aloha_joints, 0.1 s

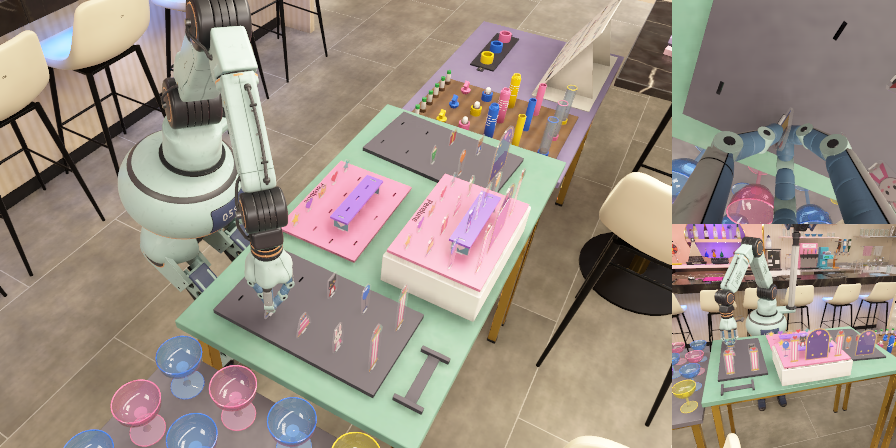R joints 36 24 105 9 43 -41, 368 -286 52, 0 -1 -100, 100 -2 0, 0, tips 0 -9 146, 5 4 146, -5 4 145. Torso joints 190. Base. Camera 859 -900 1019, -35 63 -69, 87 50 1
[0.634, 0.413, 1.830, 0.153, 0.750, -0.719, 0.00, 0.000, -0.009, 0.146, 0.005, 0.004, 0.146, -0.005, 0.004, 0.145, 0.190, 0.000, 0.000, 0.000]

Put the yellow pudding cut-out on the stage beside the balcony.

[0.624, 0.371, 1.845, 0.147, 0.775, -0.703, 0.28, 0.000, 0.020, 0.124, -0.028, -0.016, 0.112, 0.028, -0.016, 0.112, 0.190, 0.000, 0.000, 0.000]
